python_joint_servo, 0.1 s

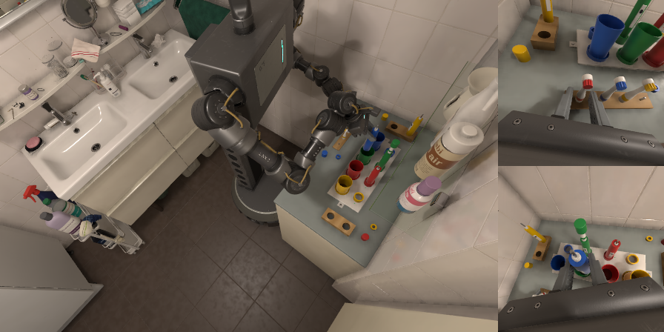R joints 37 0 -62 110 -3 -102 57, 511 58 234, 66 12 -74, 18 -98 0, 27. L joints -20 23 -8 113 -19 -32 22, 419 248 27, 73 -30 -62, -38 -92 0, 29. Torso joints 883. Base. Camera 470 -590 1093, -34 34 -88, 87 47 -16
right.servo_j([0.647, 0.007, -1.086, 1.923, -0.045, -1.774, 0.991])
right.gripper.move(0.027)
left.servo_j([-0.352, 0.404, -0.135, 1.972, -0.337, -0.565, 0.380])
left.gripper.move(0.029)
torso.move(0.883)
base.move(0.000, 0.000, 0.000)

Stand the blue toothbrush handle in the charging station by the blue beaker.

right.servo_j([0.697, -0.077, -1.109, 1.679, -0.043, -1.620, 1.017])
right.gripper.move(0.021)
left.servo_j([-0.352, 0.405, -0.135, 1.972, -0.338, -0.564, 0.380])
